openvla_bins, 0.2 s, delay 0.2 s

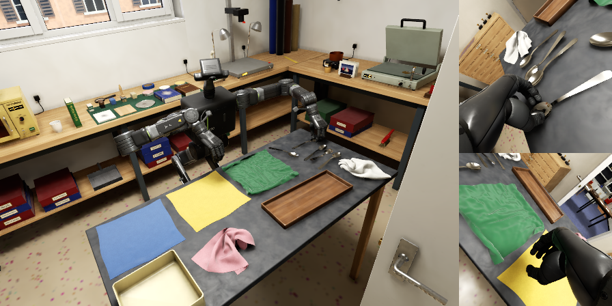R -62 17 1289, 8 84 54, 83 25 -51, 21, tips 15 29 124, 21 64 125, 4 65 125, -12 65 121, -28 66 110. L 485 -82 1538, 8 83 55, -43 -47 77, 22, tips 15 -28 124, 23 -65 125, 6 -65 125, -10 -40 66, -21 -39 59. Base. Camera 823, -8 -84 -54

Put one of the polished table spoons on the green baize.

128 128 128 128 128 128 54 128 128 128 128 128 128 128 128 128 128 128 128 128 128 128 128 129 128 128 128 128 58 128 128 128 128 128 128 128 128 128 128 128 128 128 128 128 128 128 128
